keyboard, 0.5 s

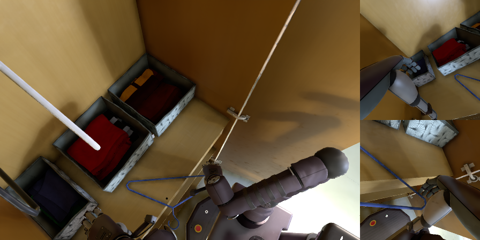R 122 1069 176, 9 98 -19, -11 20 97, 86, tips 15 -8 140, 21 93 141, 4 92 140, -12 93 136, -27 96 121. L -202 797 8, -8 99 6, 86 10 -49, 114, tips 15 24 137, 21 -109 141, 4 -109 140, -13 -110 136, -28 -111 118. Camera 1993, 0 91 41, 100 0 0

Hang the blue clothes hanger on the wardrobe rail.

R> a4 f5 s3 k1 q1 j1
